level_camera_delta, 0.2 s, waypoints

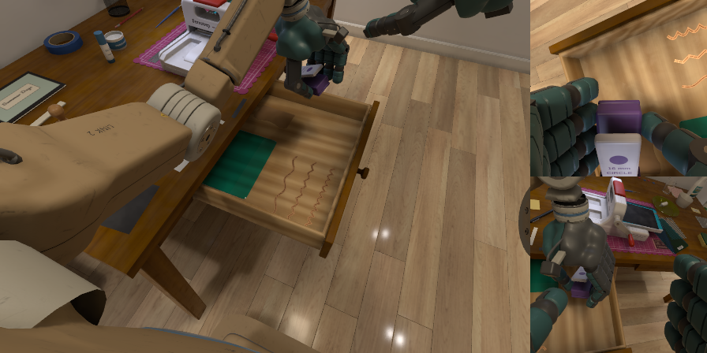R 238 222 557, -55 55 63, 55 -33 77, 114, tips 0 -71 181, 43 68 184, 14 68 184, -14 68 184, -43 68 184. L 124 429 609, 36 93 8, -63 31 -71, 41, tips 0 35 180, 43 -31 183, 14 -31 183, -14 -31 183, -43 -31 183. Camera 1272, 0 81 59, 100 0 0

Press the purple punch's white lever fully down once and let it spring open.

R507493493499499500501t500500500i500500500m500500500r500500500l500500500 L504542496497498512485t500469489i500512496m500514496r500514496l500514496
